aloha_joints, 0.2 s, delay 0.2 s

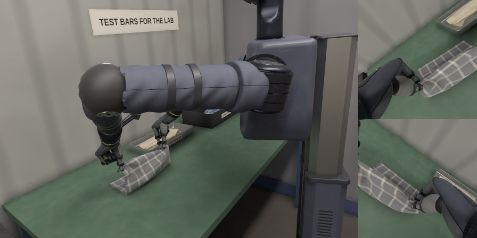R joints 58 40 -76 127 34 -93 99, 456 -93 107, -4 21 -98, 95 -28 -10, 0, tips 15 40 126, 19 53 126, 6 45 63, -10 43 56, -22 42 51. L joints 101 37 -123 101 81 -31 43, 544 97 106, -18 -11 -98, -86 51 10, 0, tips 14 -41 125, 17 -50 125, 6 -45 63, -10 -43 56, -22 -42 51. Torso joints 725. Base. Camera 82 809 530, 29 -90 -31, -96 -28 -9
[1.765, 0.649, -2.154, 1.755, 1.407, -0.543, 0.752, 0.00, 0.014, -0.041, 0.125, 0.017, -0.050, 0.125, 0.006, -0.045, 0.063, -0.010, -0.043, 0.056, -0.022, -0.042, 0.051, 1.010, 0.692, -1.322, 2.209, 0.586, -1.623, 1.733, 0.00, 0.015, 0.040, 0.126, 0.019, 0.053, 0.126, 0.006, 0.045, 0.063, -0.010, 0.043, 0.056, -0.022, 0.042, 0.051, 0.725, 0.000, 0.000, 0.000]

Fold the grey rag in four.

[1.696, 0.513, -2.120, 1.556, 1.632, -0.637, 0.541, 0.00, 0.016, -0.055, 0.120, 0.019, -0.038, 0.121, 0.006, -0.045, 0.063, -0.010, -0.043, 0.056, -0.022, -0.042, 0.051, 0.974, 0.709, -1.291, 2.125, 0.692, -1.569, 1.701, 0.00, 0.016, 0.057, 0.121, 0.019, 0.037, 0.120, 0.006, 0.045, 0.063, -0.011, 0.043, 0.056, -0.021, 0.042, 0.051, 0.724, 0.000, 0.000, 0.000]
